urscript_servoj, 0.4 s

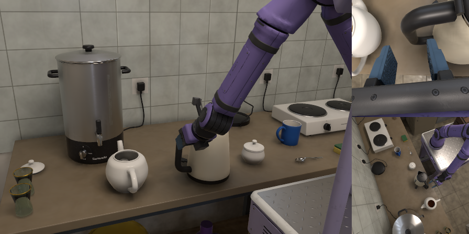R joints -88 33 -23 126 -95 28 155, 541 400 174, 73 12 -67, 12 -99 -5, 47. Camera -310 763 611, 87 -33 -36, -35 -94 2
servoj([-1.5308, 0.5833, -0.3955, 2.1940, -1.6635, 0.4970, 2.7075])
rq_move(128)

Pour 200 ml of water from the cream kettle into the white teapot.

servoj([-1.5044, 0.6149, -0.3949, 2.1764, -1.7117, 0.4828, 2.7469])
